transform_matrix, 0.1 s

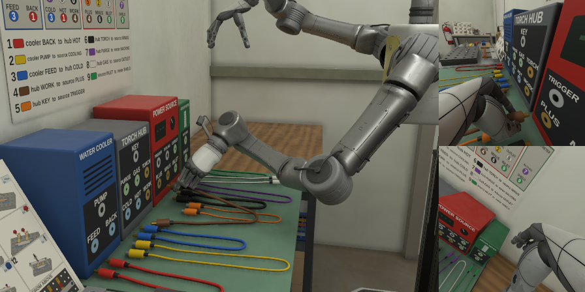R 636 -33 451, 0 0 -100, 100 0 0, 104, tips 9 -10 133, 25 112 135, 7 113 135, -11 113 131. L 710 306 66, 58 -3 -81, -1 -100 3, 6, tips 16 -36 134, 17 -66 135, 7 -49 67, -11 -46 60. Base. Camera 339 1410 507, 21 -94 -27, -97 -22 0
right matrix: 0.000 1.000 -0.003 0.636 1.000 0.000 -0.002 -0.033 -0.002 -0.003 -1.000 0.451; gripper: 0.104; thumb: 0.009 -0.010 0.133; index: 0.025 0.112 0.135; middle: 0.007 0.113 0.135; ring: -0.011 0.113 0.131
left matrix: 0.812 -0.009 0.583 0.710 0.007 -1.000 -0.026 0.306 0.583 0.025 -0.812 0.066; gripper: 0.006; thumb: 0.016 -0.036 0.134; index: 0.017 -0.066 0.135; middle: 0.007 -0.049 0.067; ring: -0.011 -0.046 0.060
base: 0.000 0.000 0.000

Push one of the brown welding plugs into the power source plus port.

right matrix: 0.000 1.000 -0.003 0.636 1.000 0.000 -0.003 -0.033 -0.003 -0.003 -1.000 0.451
left matrix: 0.818 0.000 0.576 0.726 0.015 -1.000 -0.022 0.288 0.575 0.026 -0.817 0.064; gripper: 0.000; thumb: 0.022 -0.075 0.114; index: 0.025 -0.028 0.114
